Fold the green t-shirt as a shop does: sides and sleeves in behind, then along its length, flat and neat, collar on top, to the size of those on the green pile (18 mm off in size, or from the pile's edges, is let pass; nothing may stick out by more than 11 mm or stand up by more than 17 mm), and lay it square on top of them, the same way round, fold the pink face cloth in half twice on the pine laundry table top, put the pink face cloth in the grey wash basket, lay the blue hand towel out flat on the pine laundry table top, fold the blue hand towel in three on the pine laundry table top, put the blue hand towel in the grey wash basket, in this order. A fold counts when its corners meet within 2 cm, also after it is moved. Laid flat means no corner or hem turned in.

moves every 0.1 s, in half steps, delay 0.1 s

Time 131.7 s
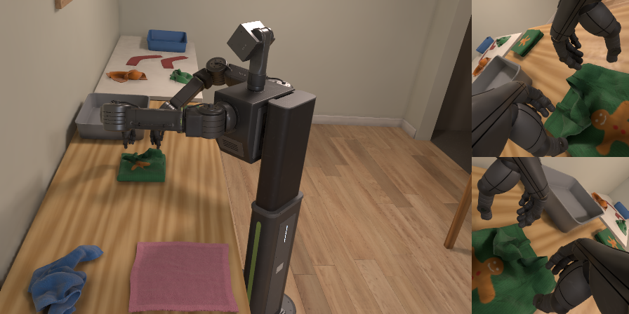C527 R433717684500600495453504588040t512513604i518566605m503566605r489566602l477568592e494638713 L406717680501600495476495403042t512488604i518434605m504434605r489433602l477431592e416650592

R507480461521504501500t500491500i500509500m500509500r500509500l500508499e471450423 L514480464521492501500t500509500i500492500m500492500r500492500l501495499
R506486474i500508500r500508500e481470445 L510488475t500508500
R503494487506502501500 L508494490506498501500
Ll500499500
R503500503 Ll500499500
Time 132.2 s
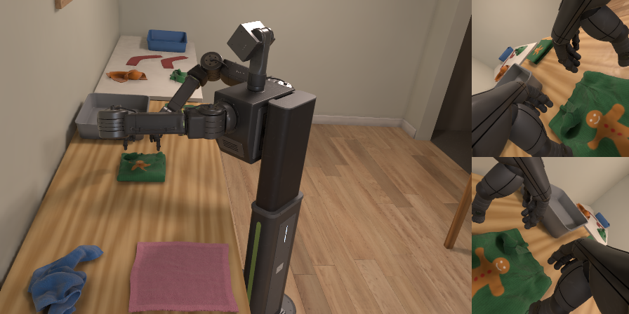C527 R434713677499600509455492589061t512503604i518576605m503576605r489577602l477578591e488630700 L407713674499600509481509402061t513497604i518424605m503424605r489424602l477424591e417649579

Ll500498500
hold
hold
hold
R504498499
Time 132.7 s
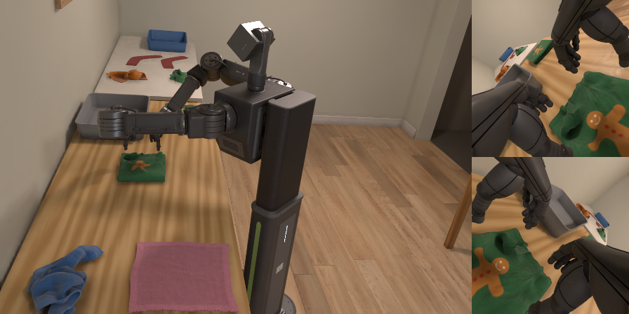C527 R434714677499600509455492589062t512503604i518576605m503577605r489577602l477578591e488630699 L407713674499600509481509402062t513498604i518424605m503424605r489423602l477424591e417649579

hold
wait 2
L503506505504498499500m500499500r500499500
R502498501 L505514511508496498500i500499500l499498499
L506520517510496498500
L507524519510494498500t500501500l499497499
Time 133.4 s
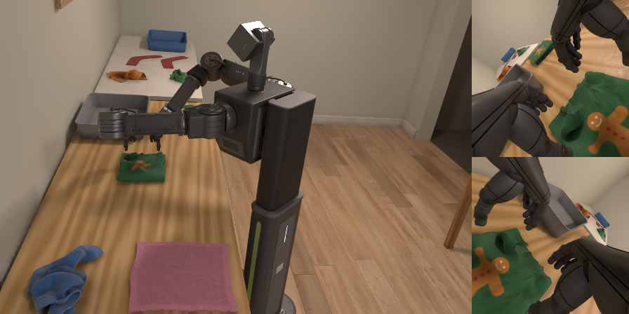C527 R434713677499600509455492589062t512503604i518576605m503577605r489577602l477578591e488630699 L408715675500599512482512402063t513498604i518423605m503423605r489423602l477424591e417650579

L507526519512494497500
L506528517512494497500
L506530515514494497500
L504534516514492497500
L503544514514490497500
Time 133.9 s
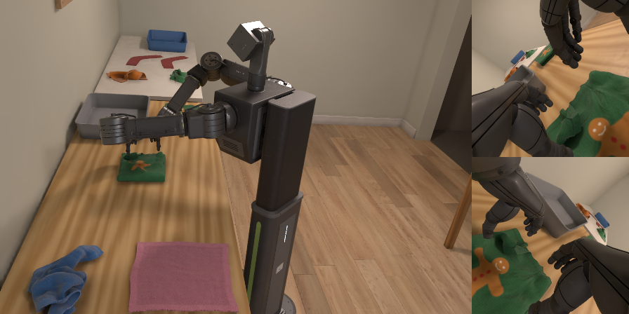C527 R434713677499600509455492589062t512503604i518576605m503577605r489577602l477578591e488630699 L408722680502598521487521403064t513499604i518423605m503423605r489422602l476421590e417656581

L503550512514490499500
L500548510512490499500
L499540513510492500500
L496524526
L496512542
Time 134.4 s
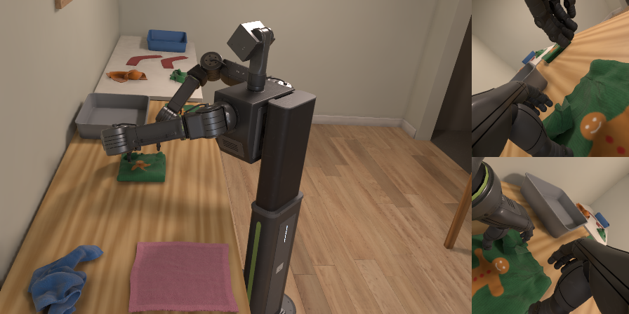C527 R434713677499600509455492589062t512503604i518576605m503577605r489577602l477578591e488630699 L408732683502595530494530405064t513499604i518423605m503423605r489422602l476421590e419665582

L492504551
L491500556e502512559
L488496552
L487494550
L486494544
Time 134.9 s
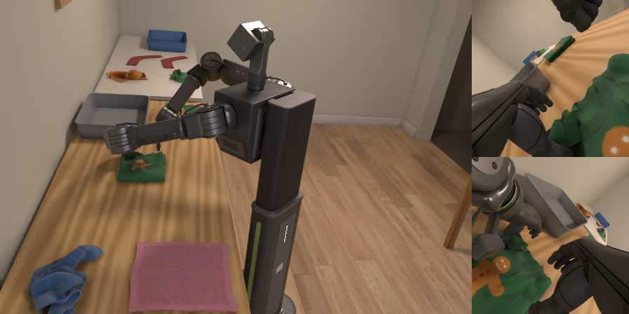C527 R434713677499600509455492589062t512503604i518576605m503577605r489577602l477578591e488630699 L405733694502595530494530405064t513499604i518423605m503423605r489422602l476421590e420669592

L489496542
L491498539
L492500537
L491500533
L492502529
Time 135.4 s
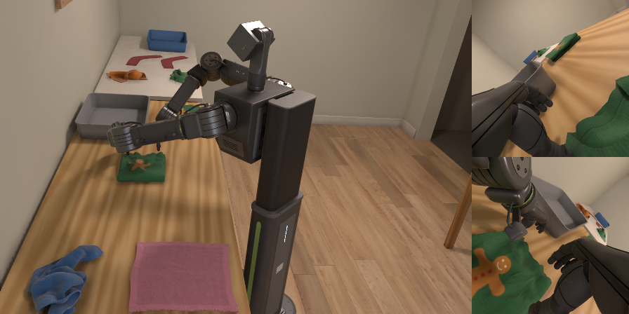C527 R434713677499600509455492589062t512503604i518576605m503577605r489577602l477578591e488630699 L402733704502595530494530405064t513499604i518423605m503423605r489422602l476421590e422672602

L494502528
L496504526
hold
hold
L502498501
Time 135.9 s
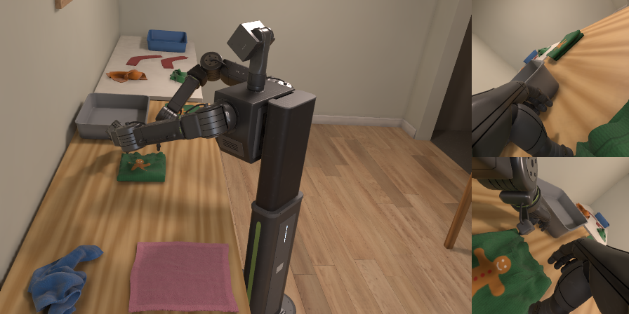C527 R434713677499600509455492589062t512503604i518576605m503577605r489577602l477578591e488630699 L400734709502595530494530405064t513499604i518423605m503423605r489422602l476421590e424675610

hold
hold
R504502507499498502500 L504482499498500500500
R504508516495498503500e508512525 L504464499494502501500
R506514523493496504500e513518538 L501452498490504502500
R505516530492496502500t501502500i500498500m500497500r500498500l500498501e514522540 L503452493486506501500t500497500i500502500m500502500r500502500l500503501
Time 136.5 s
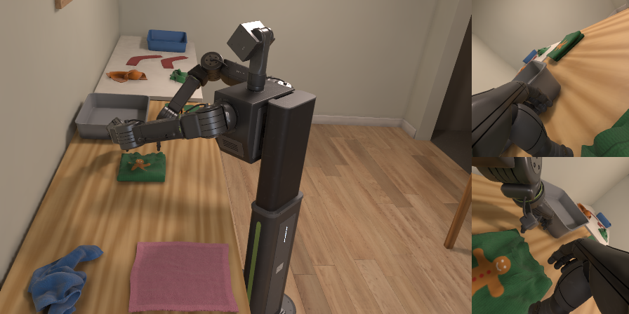C527 R434714679498600507454493589062t512503604i518576605m503577605r489577602l477578591e489630701 L400730709502596529494529404064t513499604i518423605m503423605r489422602l476421590e423672609

R505518532494496499500t501506500i500497500m500498500e514532542 L505456476482508502500t500496500m500501500l500505501
R503520532496498499500t500503500i500498500e516538543 L508460457480512501500t500489500i500505500m500503500r500505500
R503524532496498499500t500503500i500498500m500499500r500497500l500497501e516548543 L512470438478514501500t500496500m500504500e481452465
R503524530496498499500t500509500i500495500m500496500r500496500e517546539 L513478427478514503500t500496500i500502500m500502500r500504500l500501500e482456459
R503524528t500501500i500499500m500499500e512530524 L512492429478512503500t500489499i500506500m500505500
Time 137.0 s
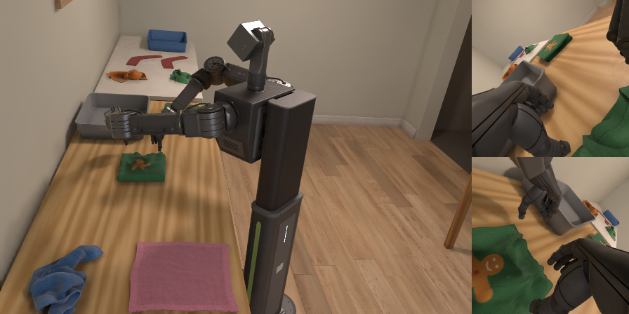C527 R435719686498600502452497588055t513507604i518574605m503575605r489574602l477575592e492637710 L401722700502599514486515402052t513492605i518428605m503426605r489427602l476426591e419662606

R504520526498500499500t500507500i500496500m500498500l500498500e507512513 L512502440480510503500t500499500i500501500m500501500
R501518520498500499500t500497500i500499500m500498500l500501499 L511514450484510502500t500503500i500501500m500502500
R502514518498500499500i500499500 L507516461486508503500l500501500
Rl500500499 L507514476
R503504505l500499500 Lt500501500
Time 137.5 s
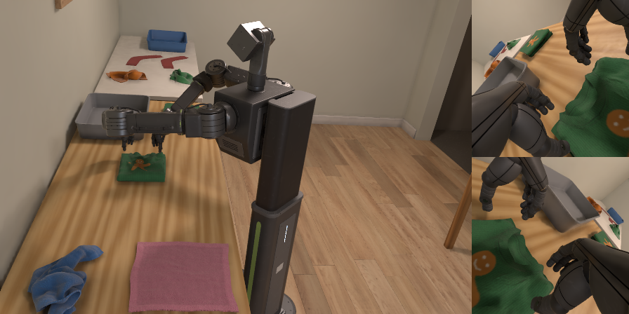C527 R435724691500600500452500587049t513509605i518570605m503571605r489571602l477574591e494641714 L402724688500600502478502402050t513491604i518430605m504429605r489429602l477427591e417657598

R502500501
L504498499
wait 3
L502498501
hold
L502498501
hold
hold
R502508500 L504506499
R501518498 L503516497500502500500
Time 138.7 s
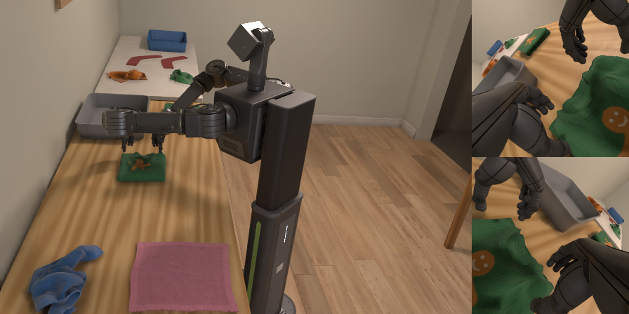C527 R434724691500600500452500587050t513508605i518570605m503571605r489571602l477573591e495642714 L402724687500600501478501402050t513492604i518430605m504429605r489429602l477428591e417657598

R501528496e495532497 L505528497
R501534496e500540498 L505534495
R501538496e500552498 L505538495498500500500
R501538496e504552501 L505538495
R501534496e501550496 L505532497
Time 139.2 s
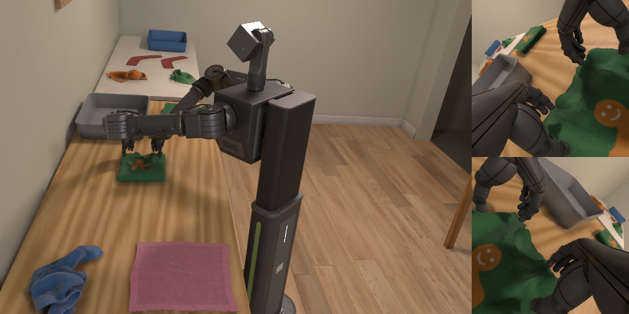C527 R434731690500600500452500587050t513508605i518570605m503571605r489571602l477573591e494648714 L403731686500600500477500403050t513492604i518430605m504429605r489429602l477428591e417660598

R501528496e503540497 L505526497500502500500
Re501526498 L505514497
R501506498
hold
hold
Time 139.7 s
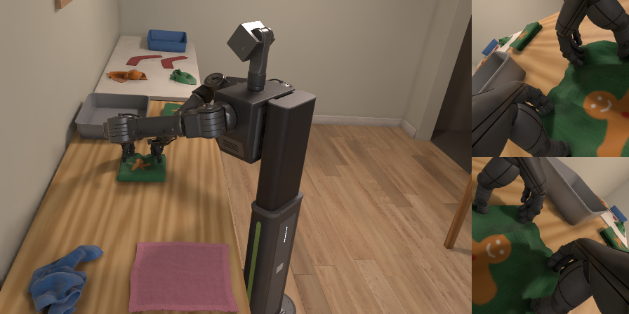C527 R434736689500600500452500587050t513508605i518570605m503571605r489571602l477573591e495656714 L403736686500600500476500403050t513492604i518430605m504429605r489429602l477428591e418663599

hold
hold
hold
R503500503
hold
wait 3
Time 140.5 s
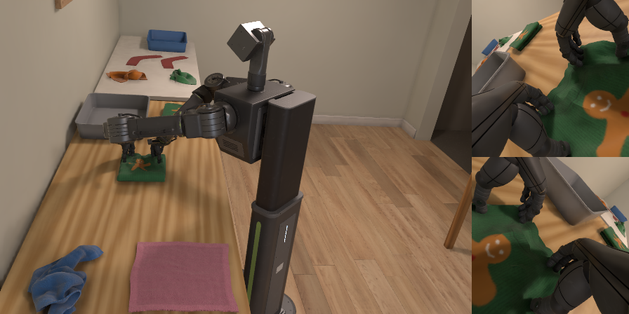C527 R434736690500600500452500587050t513508605i518570605m503571605r489571602l477573591e495656714 L403736686500600500476500403050t513492604i518430605m504429605r489429602l477428591e418663599

hold
R502500500 L502502501
R502504500 L502506501
R502508500 L504508499
R502508500 L504508499
R504508499 L504508499
R504508501 L502510500
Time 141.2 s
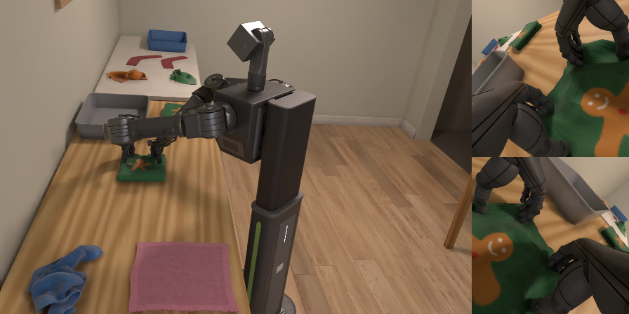C527 R434738689500600500452500587050t513508605i518570605m503571605r489571602l477573591e495657713 L403738686500600500476500403050t513492604i518430605m504429605r489429602l477428591e419664600

R502508501 L502510500
L502510500
Ri500501500
L502508500
R502506500
Rt500502500i500499500m501498500r500498500l500498500 Lt500498500i500501500m500501501r500502500l500501500
Rt500506500i500497500r500494500l500494500 Lt500493500i500503500m500501500r500506500l500506500
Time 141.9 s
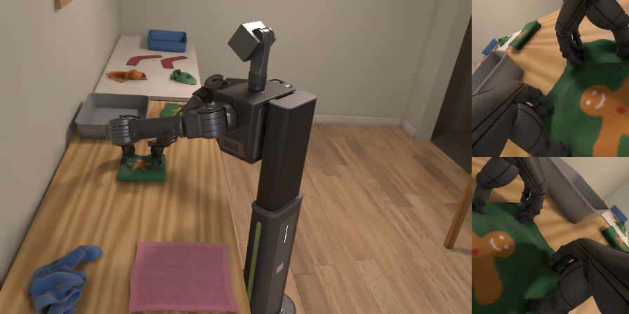C527 R434738689500600500452500587050t513508604i518570605m503571605r489571602l477573591e495657713 L403738686500600500476500403050t512492604i518430605m503429605r489429602l477428591e419665600

R504506499t501514499i500493500m500496500r500494500l500494500 L501508498t501486499i500507500m500503500
R503506497t501523496i500488499m500494499r500495500 L501508496t502476496i500512499m500506499r500505500
Rt502528494i500485498m500492499r500496500l500497500 L501508494t502472494i500515498m500508499r500504500l500503500
R503506497i500487498m500492499r500494500l500495500 Li500514498m500508499r500506500l500505500
R503506497t501508498m500494500r500493500l500493500 L501508494t500491498i500509499m500507500r500507500l500506500
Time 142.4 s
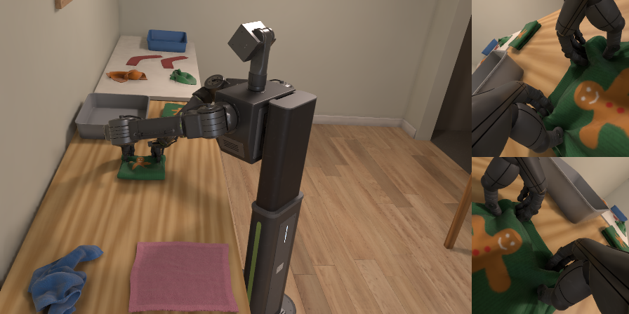C527 R434739689500600500452499588019t514530601i518560604m504563604r489564602l476566591e495658713 L403738686500600500476500403020t514470601i518439605m503436604r489436602l476434591e419665600

R505506495t499499501i500496500m500497500r500496500l500496500 Lt500501500i500505499m500504500r500504500l500504500
Rt499491503i500500501m500500501r500499500l501500500 L501506494t499509503i500501500m500501501r500501500l501500500
R504506493t498485504i500504501m500503501r500503500l500504500 L501508494t499515504i500496501m500498501r500497500l501496500
Ri500502501m500501501r500502500l500502500 L500508492i500497501m500499501r500498500l500498500
R505506495t499487502i500502500l500501500 L500508492t499512502
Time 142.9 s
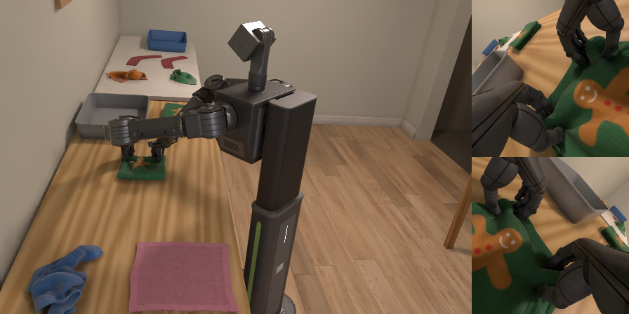C527 R434739689499600501452499588023t513526603i518560605m504562605r489561603l477563592e494658713 L403738685500600501476501403024t514476603i518440605m503438605r489439602l477437591e419665599

R505508495i500499500m500498500r500499500l500498500 Lt499506501i500500501r500501500l500502500
R505508495t499491501 L501508494i500501500m500503500r500502500
Rt499495501r500497500l500498500 L500508492t499498500m500501500r500505500l500504500
R504506493t500500501r500495500l500496500 Lt500488498i500506499m500503500r500505500l500504500
Rt501511498i499494499m500497499 L498510492t501480494i500511497m500505498
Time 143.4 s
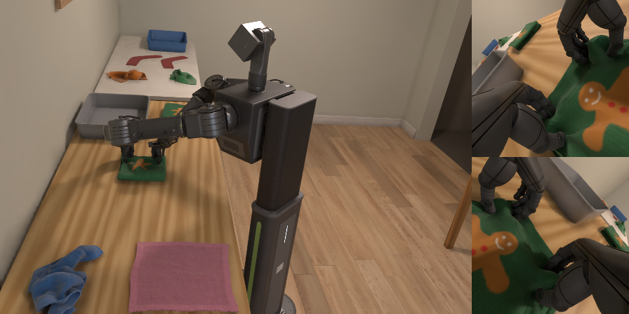C527 R435738688499600501452499588027t513521604i518561605m504561605r489560603l477561592e494658713 L403738684500600501476501403028t513479604i518439605m503438605r489441603l477440591e419665598

R504506493t502520494i499488497m500494498l500497500 L498508492t502476491i499514496m500507498l500502500
R505508495t502522492i499485496m500492498r500497499l500497500 Lt502480492i499513496m500507498r500503500l500502500
Rt502518493 L501508494l500503500
R505506497i500488497m500495499r500496500l500497500 L501508494i500511497m500505499r500504500
Rm500495499l500497500 L500508492i500512497m500505499l500503500
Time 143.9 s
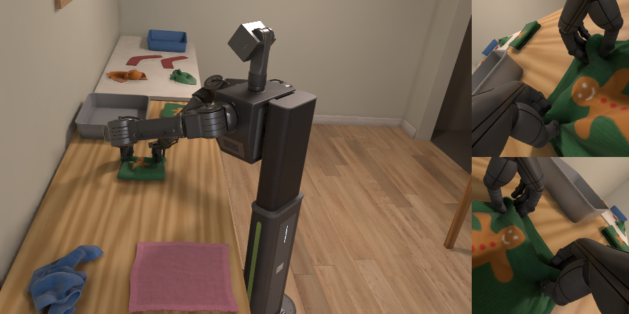C527 R435739687499600501452499587008t514535601i517556604m504555604r489556602l476556592e494658712 L403739683500600501476501403007t514464600i517444604m503443604r489444603l477444591e419665598

R505506495t501513495i500487497m500494499r500496500 L498508492t501488495m500506499r500504499
R505506495t501514494r500496499l501498500 L498508492i500513497
R505508495m500494499l501498500 L498508492
R505508495t501515493i499485496m500493498r500496499l500498500 Lt501487494i499514496m501506499r500503500l500501500
R505508495l500498500 L498510492t501486494i499514496l500502500
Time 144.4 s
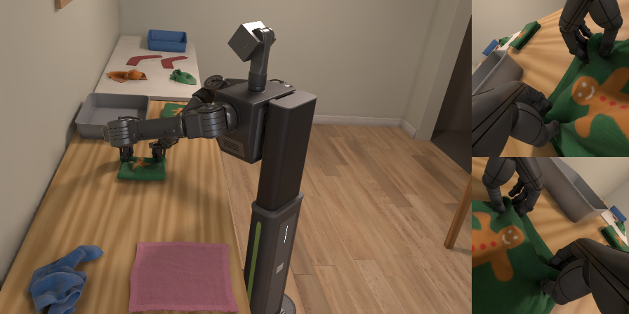C527 R435739687499600501452499587007t514535601i518556605m503554604r489553603l477553592e494658712 L403738683500600501476501403007t514464601i518445605m503445604r489446602l477446591e419665597

R506508492r501496500 L498510492r501503500
Rt501516493i500485495m500493498l500498500 L498508490m500506498r501503499
R507508494r500496499 Lt501485493i500515496
R505508495 L498510490r500503499
R505508495r500496499 Ll500501500
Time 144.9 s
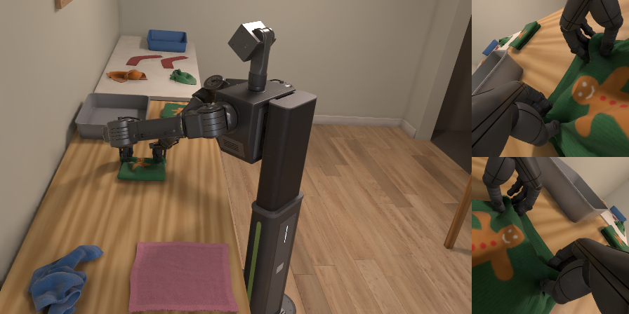C527 R436739686499600501451499587006t514535602i518555605m503553605r489551603l477550592e494658712 L403738682500600501476501403006t514463601i518445605m504445604r490447603l477448591e418665596

R504508493t501517492i499484495 L498510492m500507498r500503500
L498508492
R505508495m501493498 Li499515495
Li499516495r500503499
R505506497498502499500l500499500 L499510494
Lt501484492l500501500
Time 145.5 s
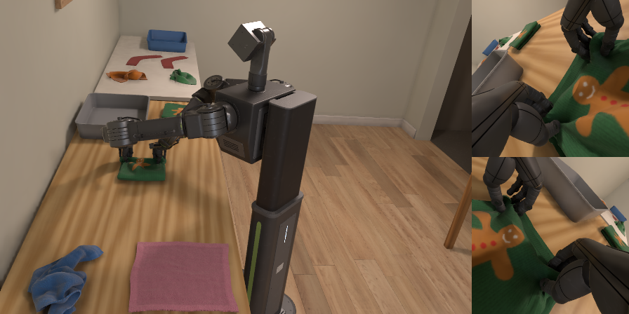C527 R436739685499600501451499587006t514535602i517555605m503553605r489551603l477550592e494658712 L403738682500600501476501403006t514464601i519445605m503446605r489448603l476449591e418665596

Rm500493497 Lm500507498
R504508499
hold
Rr500496499 Lr500503499
hold
R503502497 L499506496498498500500
R501496498499500496500r501497499 L501500496496498501500
R500490500 L503492497496498501500
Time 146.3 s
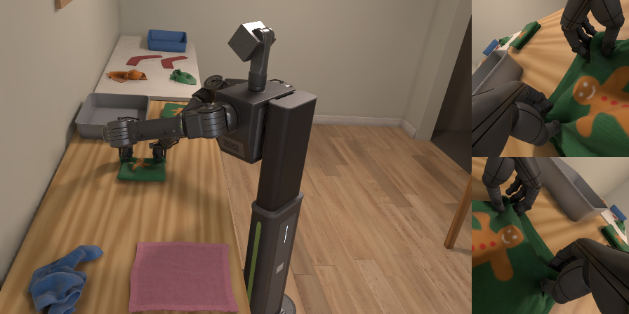C527 R436738685499600500452499588006t514535602i517554605m503552605r489550603l477549592e494658712 L403738682500600501477501403006t515464602i519445605m503446605r489449602l476450591e418665596

R498482500 L503486497496498501500t501483492
R499476502498500499500i500485495 L504478499496498501500
R500470502m500493498r500497499 L504472501i498516495m500507498l501501500
R502468501496500499500t501518492i500485495 L505466503496500501500r500502500
R502466501496500499500r500497499l500499500e502472508 L504466501494500499500t501482491
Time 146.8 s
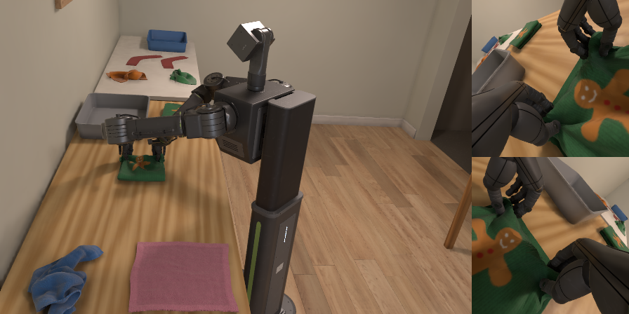C527 R435734685501600499452501588005t514535602i517553605m503552605r489550603l477549592e494655713 L403734681500600498478498403005t514464602i518446606m503447605r489451602l477450591e418662595

R500466502493500497500t501519491i500485495m501493497r500496499e499466504 L502464501494500499500i499516494m501507497r500502500l500501500
R500466502493500497500e501462506 L502466501494500499500
R500470502494500499500t501520490m501493497e504466507 L503468503494500499500
R502472501494500499500i500484494l500499500e501468506 L505472503494500499500
R505476503494500499500e503472503 L504474501494500499500t502481491i500516494e499494506
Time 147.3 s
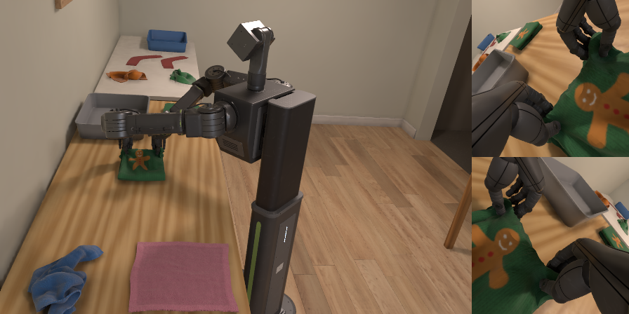C527 R435727686502600494452506587005t514534603i517553606m503551605r489548603l477548592e494648714 L403727682501600493478494403005t514464602i517447606m504448605r489452602l477452591e417657596

R502478501494500499500t501520490e503474503 L502478501494500499500e500488508
Re500482502 L502484500e498488511
R502492500 Lm500507497
Rm500493497 Ll500501500
Rt501521490 Li498517494r501501500
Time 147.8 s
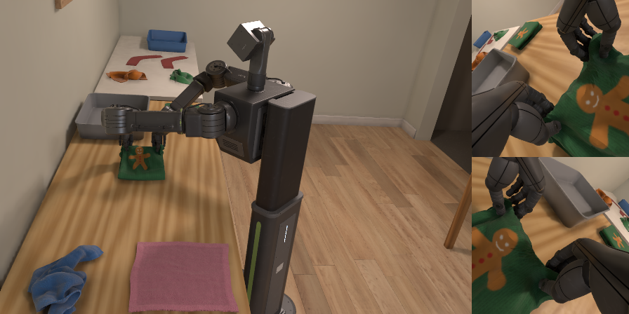C527 R435723686502600491452509587005t515534603i519552606m504551605r489548603l476547592e495642715 L403724682501600490478491403005t515464602i519447606m504448605r489453602l477452591e416654597

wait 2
Rm500492497
Lt502480490r500501500
Rr501497499
hold
R504492499e500496500 L502490501e501496506
R504478499e500480500 L502476501m500507497e501480506
R502458501e500460500 L504458501e501462506
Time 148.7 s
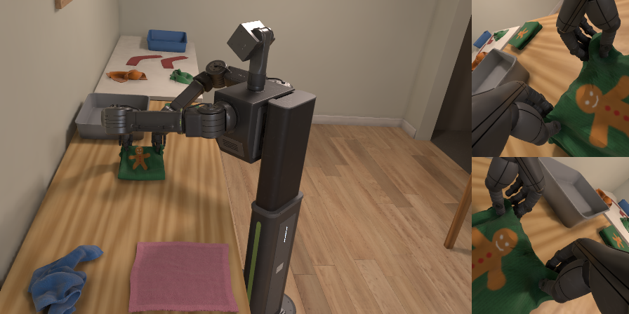C527 R435723686503600491452509587005t515534603i519552606m503550605r489548603l476547592e495642715 L403723682501600490478491403005t514464602i517447606m503448605r490453603l477452591e416654597

R502444501e500448500 L504444499e501448504
R504434499e500442502 L504434499e500442502
R504436499e500442502 L504434499e501442504
R502444500e500446500 L502442500e501448504
R502458501e500458498 L502458500e501456506
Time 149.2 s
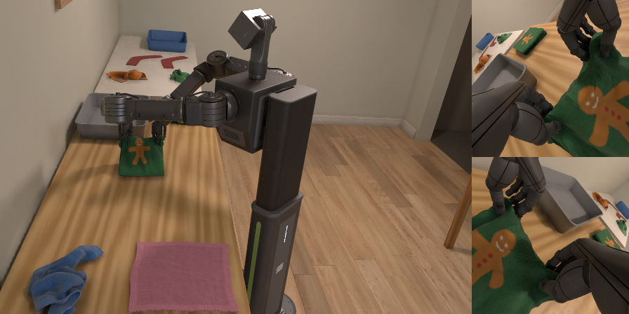C527 R435711686502600491452509587005t515534603i519552606m503550605r489548603l476547592e495631715 L403711682501600490478491403005t514464602i517447606m503448605r490453603l477452591e416642597

Re500478500
L504492501
hold
hold
hold
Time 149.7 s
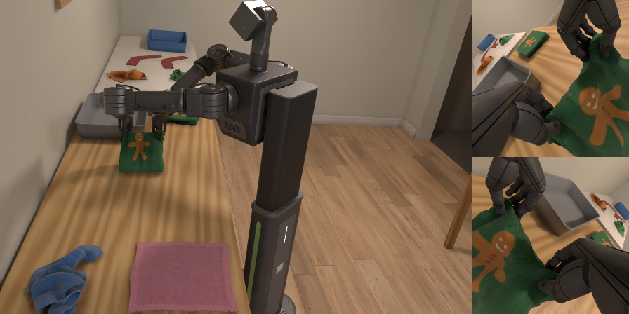C527 R435706686503600491452509587005t515534603i519552606m503550605r489548603l476547592e495625715 L403706682501600490478491403005t514464602i517447606m503448605r490453603l477452591e416637597

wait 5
R502488491e493486489 L502488491
R504478481 L502478481
R504470472e493490489 L502470473
R503470469e497504495 L502468467
R501466463e493502489 L503466462
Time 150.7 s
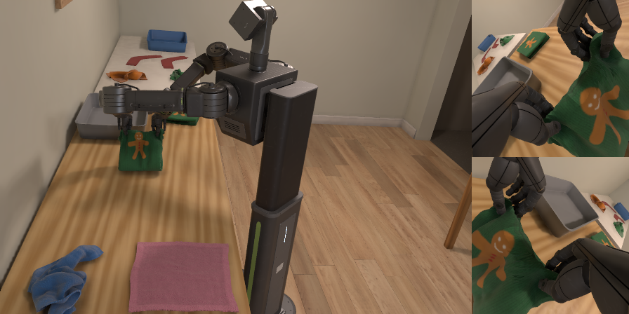C527 R435703683502600491452509587005t515534603i519552606m503550605r489548603l476547592e494623713 L403703679501600490478491403005t514464602i517447606m503448605r490453603l477452591e416635594

R502464458e489488480 L502462458
R503462452e484474469 L502460454
R502462448e483468463 L502460448
R501462444498500500500e482466457 L501462444498500499500
R501464444e484466457 L503464444
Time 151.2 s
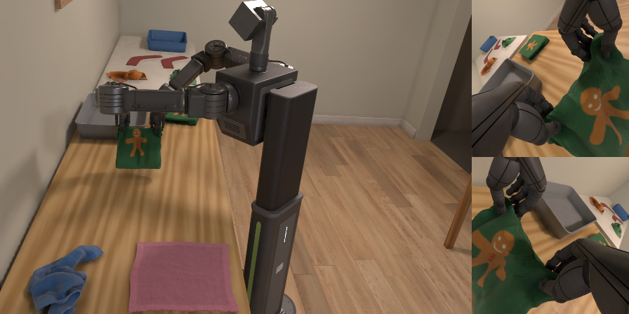C527 R434695673502600491452509587005t515534603i519552606m503550605r489548603l476547592e491619709 L403695670501600491478491403005t514464602i517447606m503448605r490453603l477452591e416631583

R502468446494502501500e487474462 L502468446496500499500
R502474448492502500500e491482469 L502472448494502499500
R501478452492502500500 L501476452491502498500
R502480456492500500500 L502480456491502498500
R503484462492500502500 L501484463491502498500
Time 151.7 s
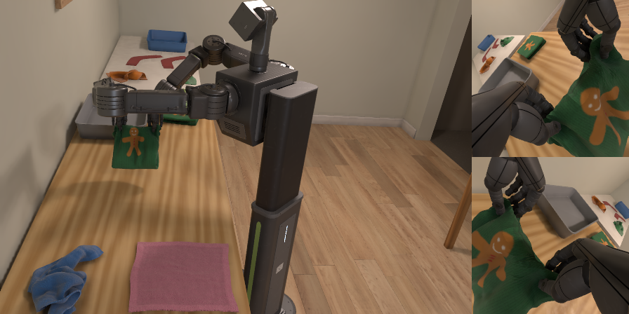C527 R434689661502599487453512587005t515534603i519552606m503550605r489548603l476547592e489613701 L402689657501599487477488403005t514464602i517447606m503448605r490453603l477452591e418627572

R502486467492502502500 L502486467
R503490479m501493497 L501490479494500499500
Rl500499500
R504498499498500500500 L502498500498500500500
hold
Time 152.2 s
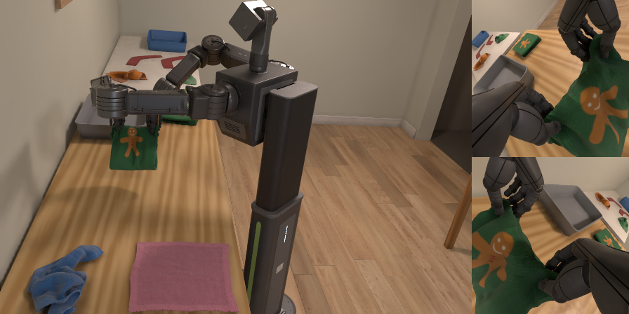C527 R434686654501599483453516587005t515534603i519552605m503550605r489547603l476547592e488613698 L402686650502598483476484404005t514464602i517447606m503448605r490453603l477452591e419626568

hold
L504498499
hold
hold
hold
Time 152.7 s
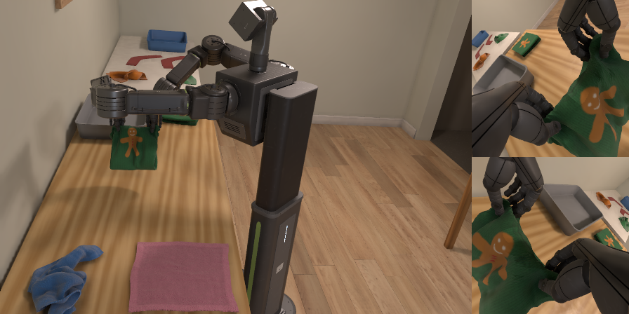C527 R434686654501598482453516587005t515534603i519552605m503550605r489547603l476546592e488613698 L402687650502598482476483404005t514464602i517447606m503448605r490453603l477452591e419626568

hold
hold
hold
R502498500
hold
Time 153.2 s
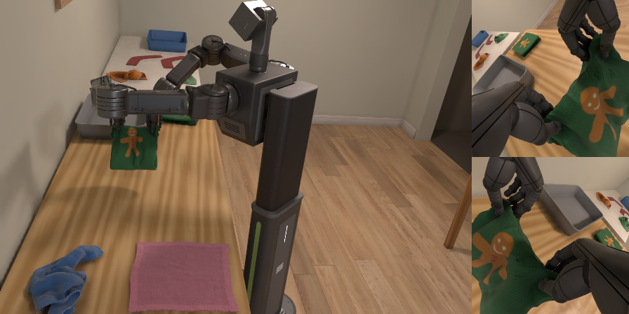C527 R434686654501598482453516587005t515534603i519552605m503550605r489547603l476546592e488613698 L402687651502598482476483404005t514464602i517447606m503448605r490453603l477452591e419626568

hold
B500498500
B502491498
B505480496
B508467494
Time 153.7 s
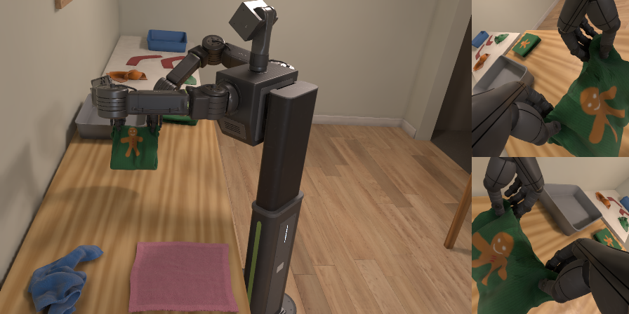C527 R435686656501598483453516587005t515534603i519552605m503550605r489547603l476546592e489613700 L403687652502599483476484404005t514464602i517447606m503448605r490453603l477452591e420626570

B510455492
B511446490
B512441490
B513439489
B513439489
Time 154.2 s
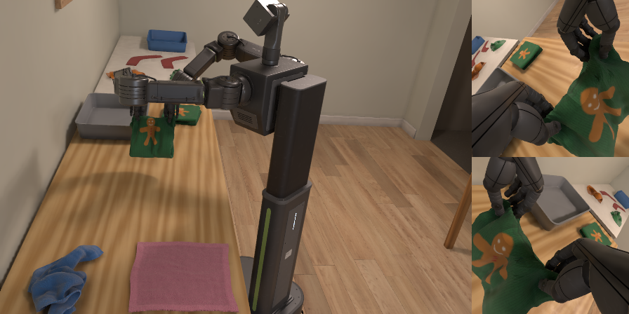C527 R449686686501598482456516588005t515534603i519552605m503550605r489547603l476546592e503613724 L417686683501598482473483405005t514464602i517447606m503448605r490453603l477452591e429626596

B513442489
B512448491
B510457492
B507468494
B504480496
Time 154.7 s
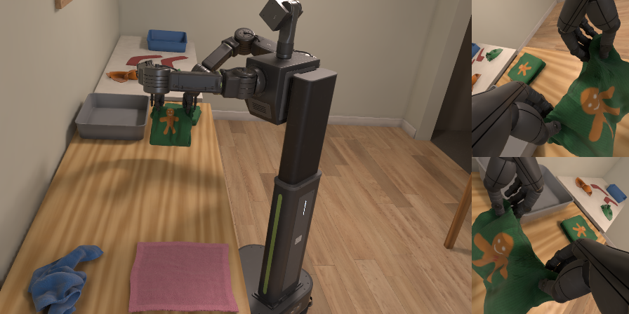C527 R464686715500598482459517590005t515534603i519552605m503550605r489547603l476546592e520613751 L433686713501598482469483406005t514464602i517447606m503448605r490453603l477452591e442626627

B502492499
B505495499
B512490499
B520482498
B528475497
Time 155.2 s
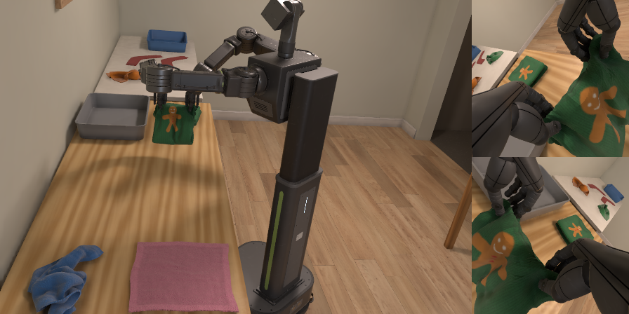C527 R465686720500599483460516590005t515534603i519552605m503550605r489547603l476546592e523613759 L433686718501599483469484406004t514464602i517447606m503448605r490453603l477452591e444626635

B535469495
B540464495
L501498498 B545460495
B548457495
B549455494
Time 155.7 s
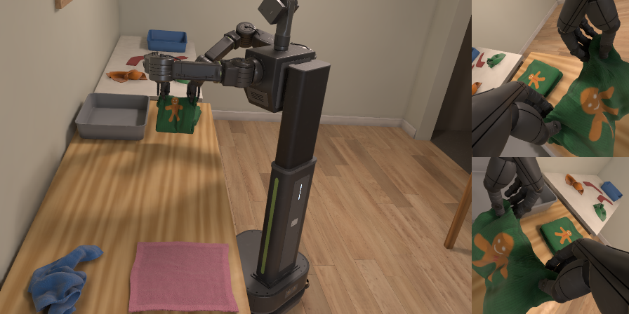C527 R464686751500598482462516591005t515534603i519552605m503550605r489547603l476546592e523613786 L432686751500598482467484407004t514464602i517447606m503448605r490453603l477452591e442626664

B550455493
B549456494
B547458494
B543461495
B539466495
